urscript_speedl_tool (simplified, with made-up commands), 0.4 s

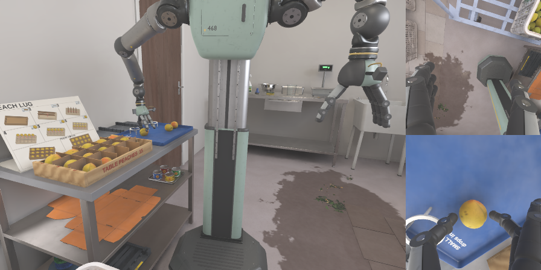R -367 372 1437, 12 98 -15, 63 -19 -75, 55, tips 0 -37 145, 23 99 133, 0 36 146, -23 102 129. L 393 117 606, 0 100 0, -98 0 18, 126, tips 0 76 145, 23 -74 147, 0 -74 147, -23 -74 147. Base. Camera 421, 1 27 96, 100 -2 0

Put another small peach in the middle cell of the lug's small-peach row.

right: speedl(in_tool([0.000, 0.001, 0.015, -0.01, 0.00, 0.00]), a=5)
right: rq_move(188)
right: set_thumb([0.000, 0.011, -0.003])
right: set_index([0.000, -0.004, 0.005])
right: set_middle([0.000, -0.019, -0.004])
right: set_ring([0.000, -0.005, 0.005])
left: speedl(in_tool([0.001, -0.001, 0.001, 0.00, 0.00, 0.00]), a=5)
left: rq_move(0)
left: set_thumb([0.000, 0.000, 0.000])
left: set_index([0.000, 0.000, 0.000])
left: set_middle([0.000, 0.000, 0.000])
left: set_ring([0.000, 0.000, 0.000])
set_base([0.000, 0.000, 0.000])
